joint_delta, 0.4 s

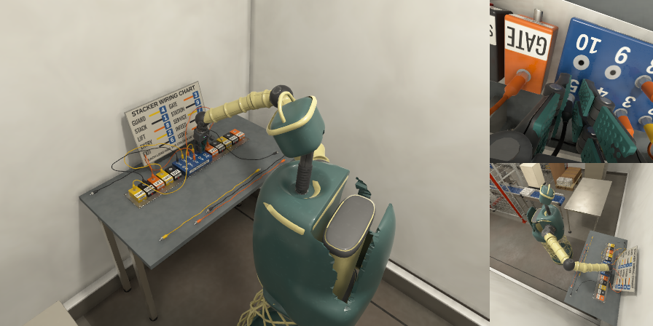R joints 108 45 43 77 -76 -52 34, 901 -469 924, 20 -5 -98, 15 99 -2, 14. Torso joints 724. Base. Camera -263 829 2212, 42 -65 -63, -83 -55 1

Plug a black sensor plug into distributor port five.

R496502510496503487494510 T498 B500500500
